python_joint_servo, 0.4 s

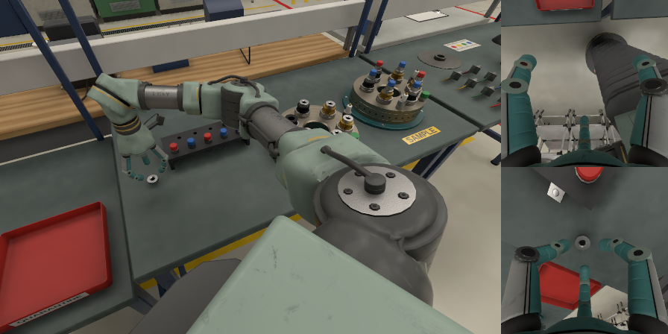R joints 72 35 -72 77 -144 116 25, 579 -249 58, -1 0 -100, -91 42 1, 49, tips 0 -33 146, 29 16 146, -28 16 147. L joints 117 34 -78 117 -102 128 -46, 356 128 364, 0 0 -100, 0 -100 0, 142, tips 0 82 147, 71 -41 147, -71 -41 147. Torso joints 418. Base. Head -53 49. Camera 74 -62 583, 39 -53 -75, -80 -60 0
right.servo_j([1.259, 0.610, -1.257, 1.345, -2.514, 2.017, 0.443])
right.gripper.move(0.049)
right.move_thumb(0.000, -0.033, 0.146)
right.move_index(0.029, 0.016, 0.146)
right.move_middle(-0.028, 0.016, 0.147)
left.servo_j([2.050, 0.591, -1.367, 2.045, -1.788, 2.231, -0.806])
left.gripper.move(0.142)
left.move_thumb(0.000, 0.082, 0.147)
left.move_index(0.071, -0.041, 0.147)
left.move_middle(-0.071, -0.041, 0.147)
torso.move(0.418)
base.move(0.000, 0.000, 0.000)
head.move(-0.925, 0.849)

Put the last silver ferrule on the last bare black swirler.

right.servo_j([1.230, 0.589, -1.254, 1.316, -2.520, 1.975, 0.455])
right.gripper.move(0.050)
right.move_thumb(0.000, -0.032, 0.146)
right.move_index(0.029, 0.017, 0.147)
